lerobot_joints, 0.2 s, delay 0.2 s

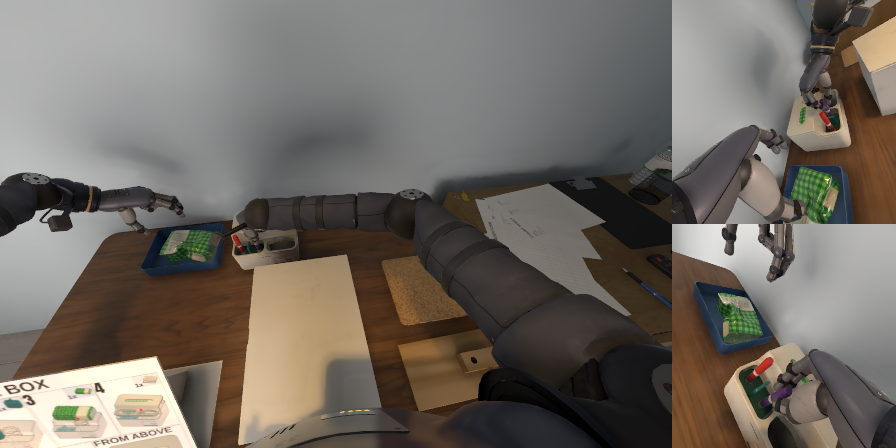R joints 73 0 -94 72 40 -55 58, 588 154 138, 7 4 -100, 87 49 8, 7, tips 15 36 125, 24 57 126, 6 59 126, -10 42 59, -22 40 54. L joints 89 57 -105 60 -35 58 101, 620 376 219, 9 -16 -98, -47 86 -18, 76, tips 15 -1 124, 23 -92 126, 6 -92 125, -10 -40 66, -22 -39 59. Torso joints 720. Base. Head -11 49. Camera 127 -14 679, 65 -12 -75, -19 -98 0
{"right_j1.pos": 73.4, "right_j2.pos": 0.1, "right_j3.pos": -93.8, "right_j4.pos": 72.1, "right_j5.pos": 40.3, "right_j6.pos": -54.6, "right_j7.pos": 58.4, "right_grip.pos": 7, "right_thumb_x.pos": 15.1, "right_thumb_y.pos": 36.0, "right_thumb_z.pos": 125.1, "right_index_x.pos": 23.8, "right_index_y.pos": 56.6, "right_index_z.pos": 125.8, "right_middle_x.pos": 6.0, "right_middle_y.pos": 58.8, "right_middle_z.pos": 125.7, "right_ring_x.pos": -10.1, "right_ring_y.pos": 41.8, "right_ring_z.pos": 59.3, "right_little_x.pos": -21.7, "right_little_y.pos": 40.1, "right_little_z.pos": 53.9, "left_j1.pos": 89.1, "left_j2.pos": 57.4, "left_j3.pos": -104.7, "left_j4.pos": 60.0, "left_j5.pos": -34.7, "left_j6.pos": 58.3, "left_j7.pos": 101.0, "left_grip.pos": 79, "left_thumb_x.pos": 14.7, "left_thumb_y.pos": -1.4, "left_thumb_z.pos": 124.0, "left_index_x.pos": 23.4, "left_index_y.pos": -92.2, "left_index_z.pos": 125.7, "left_middle_x.pos": 6.5, "left_middle_y.pos": -91.9, "left_middle_z.pos": 125.4, "left_ring_x.pos": -9.7, "left_ring_y.pos": -40.2, "left_ring_z.pos": 66.1, "left_little_x.pos": -21.5, "left_little_y.pos": -39.3, "left_little_z.pos": 59.1, "t1.pos": 720.2, "forward.pos": 0.0, "left.pos": 0.0, "turn_left.pos": 0.0, "pan.pos": -10.8, "tilt.pos": 48.7}

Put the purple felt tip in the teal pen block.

{"right_j1.pos": 73.3, "right_j2.pos": 0.1, "right_j3.pos": -93.8, "right_j4.pos": 72.1, "right_j5.pos": 40.2, "right_j6.pos": -54.7, "right_j7.pos": 58.4, "right_grip.pos": 10, "right_thumb_x.pos": 15.0, "right_thumb_y.pos": 33.8, "right_thumb_z.pos": 125.2, "right_index_x.pos": 23.7, "right_index_y.pos": 59.0, "right_index_z.pos": 125.8, "right_middle_x.pos": 6.0, "right_middle_y.pos": 61.1, "right_middle_z.pos": 125.9, "right_ring_x.pos": -9.7, "right_ring_y.pos": 42.0, "right_ring_z.pos": 59.6, "right_little_x.pos": -21.3, "right_little_y.pos": 40.0, "right_little_z.pos": 54.5, "left_j1.pos": 83.2, "left_j2.pos": 50.6, "left_j3.pos": -100.0, "left_j4.pos": 59.3, "left_j5.pos": -29.9, "left_j6.pos": 55.8, "left_j7.pos": 95.9, "left_grip.pos": 79, "left_thumb_x.pos": 14.8, "left_thumb_y.pos": -1.6, "left_thumb_z.pos": 124.0, "left_index_x.pos": 23.4, "left_index_y.pos": -92.7, "left_index_z.pos": 125.7, "left_middle_x.pos": 6.5, "left_middle_y.pos": -91.9, "left_middle_z.pos": 125.3, "left_ring_x.pos": -9.6, "left_ring_y.pos": -40.3, "left_ring_z.pos": 65.6, "left_little_x.pos": -21.4, "left_little_y.pos": -39.3, "left_little_z.pos": 59.1, "t1.pos": 720.2, "forward.pos": 0.0, "left.pos": 0.0, "turn_left.pos": 0.0, "pan.pos": -10.7, "tilt.pos": 48.7}
